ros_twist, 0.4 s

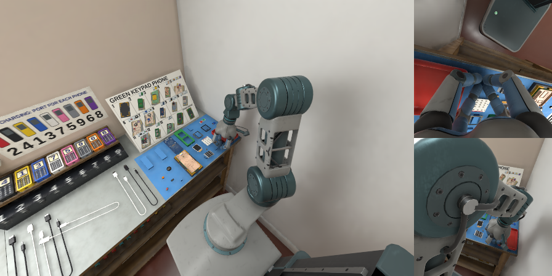R 375 -230 24, 0 20 -98, 28 94 19, 9, tips 0 -16 157, 12 0 156, 0 12 156, -15 0 157. Base. Camera 4 119 665, 54 -37 -76, -57 -82 0

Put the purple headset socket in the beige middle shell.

twist: {linear: {x: 0.000, y: 0.001, z: 0.016}, angular: {x: 0.00, y: 0.00, z: 0.00}}
gripper: {position: 0.006}
thumb: {thumb_x: 0.000, thumb_y: 0.000, thumb_z: 0.000}
index: {index_x: 0.000, index_y: 0.000, index_z: 0.000}
middle: {middle_x: 0.000, middle_y: 0.000, middle_z: 0.000}
ring: {ring_x: 0.000, ring_y: 0.000, ring_z: 0.000}
cmd_vel: {linear: {x: 0.000, y: 0.000}, angular: {z: 0.000}}
